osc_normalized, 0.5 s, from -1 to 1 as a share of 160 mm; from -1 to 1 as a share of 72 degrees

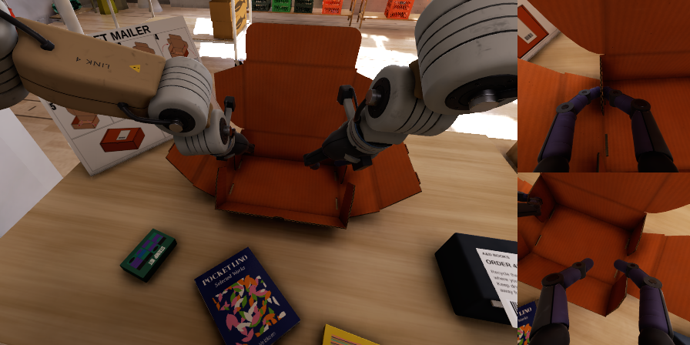R 489 -65 120, 51 17 -84, 31 -95 0, 31, tips 0 -24 146, 0 23 146. L 578 135 64, 73 -4 -69, -4 -100 0, 0, tips 0 4 145, 0 -9 146. Base. Head 9 44. Camera 112 13 445, 71 11 -70, 15 -99 0

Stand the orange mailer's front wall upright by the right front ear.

[-0.150, -0.248, -0.097, 0.000, -0.019, -0.244, 0.51, 0.000, 0.000, 0.000, 0.000, 0.000, 0.000, 0.000, 0.000, 0.000, 0.000, 0.000, 0.000, 1.00, 0.000, 0.000, 0.000, 0.000, 0.000, 0.000, 0.000, 0.000, 0.000, 0.000, 0.000]
